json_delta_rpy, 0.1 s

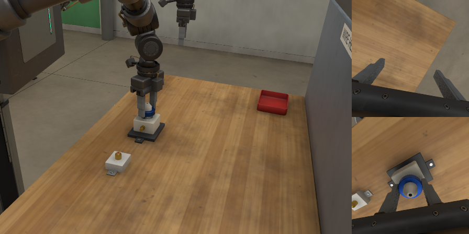R 449 17 79, 0 0 -100, 45 89 0, 48. L 522 390 214, 0 0 -100, 0 100 0, 110. Base. Camera 603 -946 575, -6 88 -47, 99 10 6

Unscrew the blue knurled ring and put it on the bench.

{"right": {"rotation": {"roll": 0.0, "pitch": 0.0, "yaw": 0.1}, "grip": 0.53}}
